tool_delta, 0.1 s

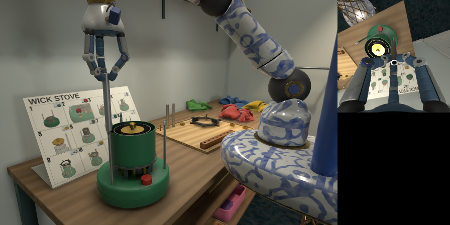R -147 40 496, -1 100 0, -100 -1 -2, 10, tips 0 -13 146, 12 7 146, -11 6 146. Base. Camera 394, 0 25 97, 100 -1 0

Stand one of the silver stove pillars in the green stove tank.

R500500507500500500490t500510495i487493493m514492492
